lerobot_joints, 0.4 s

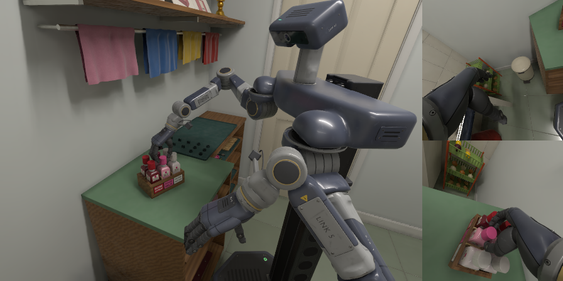R joints 62 100 -110 101 97 -32 -1, 501 -217 165, 0 0 -100, 80 60 0, 41, tips 15 19 124, 24 75 125, 7 75 125, -10 40 62, -22 39 56. L joints 101 61 -55 144 78 -102 27, 293 293 264, 0 0 -100, -100 0 0, 96, tips 15 12 123, 21 -106 124, 4 -106 125, -13 -107 122, -28 -104 102. Torso joints 583. Base. Camera 335 617 678, -5 -89 -45, -100 4 4
{"right_j1.pos": 61.6, "right_j2.pos": 100.2, "right_j3.pos": -109.7, "right_j4.pos": 100.8, "right_j5.pos": 97.3, "right_j6.pos": -31.7, "right_j7.pos": -0.9, "right_grip.pos": 42, "right_thumb_x.pos": 14.8, "right_thumb_y.pos": 19.2, "right_thumb_z.pos": 124.1, "right_index_x.pos": 23.7, "right_index_y.pos": 74.7, "right_index_z.pos": 125.0, "right_middle_x.pos": 6.6, "right_middle_y.pos": 74.9, "right_middle_z.pos": 124.8, "right_ring_x.pos": -9.5, "right_ring_y.pos": 40.4, "right_ring_z.pos": 62.3, "right_little_x.pos": -21.5, "right_little_y.pos": 39.2, "right_little_z.pos": 56.1, "left_j1.pos": 100.6, "left_j2.pos": 61.1, "left_j3.pos": -54.8, "left_j4.pos": 144.1, "left_j5.pos": 77.6, "left_j6.pos": -101.8, "left_j7.pos": 27.2, "left_grip.pos": 100, "left_thumb_x.pos": 15.1, "left_thumb_y.pos": 12.0, "left_thumb_z.pos": 123.1, "left_index_x.pos": 21.1, "left_index_y.pos": -105.7, "left_index_z.pos": 124.2, "left_middle_x.pos": 4.0, "left_middle_y.pos": -106.2, "left_middle_z.pos": 125.3, "left_ring_x.pos": -12.5, "left_ring_y.pos": -106.9, "left_ring_z.pos": 121.5, "left_little_x.pos": -28.1, "left_little_y.pos": -104.4, "left_little_z.pos": 102.2, "t1.pos": 582.8, "forward.pos": 0.0, "left.pos": 0.0, "turn_left.pos": 0.0}

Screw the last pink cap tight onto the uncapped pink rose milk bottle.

{"right_j1.pos": 62.1, "right_j2.pos": 85.2, "right_j3.pos": -95.3, "right_j4.pos": 90.6, "right_j5.pos": 107.0, "right_j6.pos": -53.5, "right_j7.pos": -38.2, "right_grip.pos": 41, "right_thumb_x.pos": 15.0, "right_thumb_y.pos": 19.3, "right_thumb_z.pos": 124.2, "right_index_x.pos": 23.6, "right_index_y.pos": 74.1, "right_index_z.pos": 125.0, "right_middle_x.pos": 6.0, "right_middle_y.pos": 75.9, "right_middle_z.pos": 125.4, "right_ring_x.pos": -9.6, "right_ring_y.pos": 40.4, "right_ring_z.pos": 65.6, "right_little_x.pos": -21.6, "right_little_y.pos": 39.3, "right_little_z.pos": 59.7, "left_j1.pos": 100.5, "left_j2.pos": 61.3, "left_j3.pos": -54.6, "left_j4.pos": 143.9, "left_j5.pos": 77.8, "left_j6.pos": -101.9, "left_j7.pos": 27.3, "left_grip.pos": 100, "left_thumb_x.pos": 15.1, "left_thumb_y.pos": 12.0, "left_thumb_z.pos": 123.1, "left_index_x.pos": 21.1, "left_index_y.pos": -105.7, "left_index_z.pos": 124.2, "left_middle_x.pos": 4.0, "left_middle_y.pos": -106.2, "left_middle_z.pos": 125.3, "left_ring_x.pos": -12.5, "left_ring_y.pos": -106.9, "left_ring_z.pos": 121.5, "left_little_x.pos": -28.1, "left_little_y.pos": -104.4, "left_little_z.pos": 102.2, "t1.pos": 582.0, "forward.pos": 0.0, "left.pos": 0.0, "turn_left.pos": 0.0}
